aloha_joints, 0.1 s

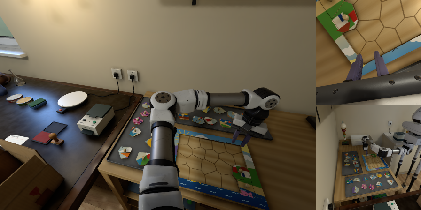R joints -15 96 87 96 76 96 120, 653 -281 78, -13 5 -99, 38 93 0, 27. Torso joints 557. Base. Camera 255 15 560, 77 14 -62, 18 -98 0
[-0.259, 1.684, 1.516, 1.678, 1.333, 1.682, 2.094, 0.25, 0.557, 0.000, 0.000, 0.000]

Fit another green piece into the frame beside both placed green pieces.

[-0.219, 1.690, 1.540, 1.472, 1.385, 1.651, 2.073, 0.25, 0.557, 0.000, 0.000, 0.000]
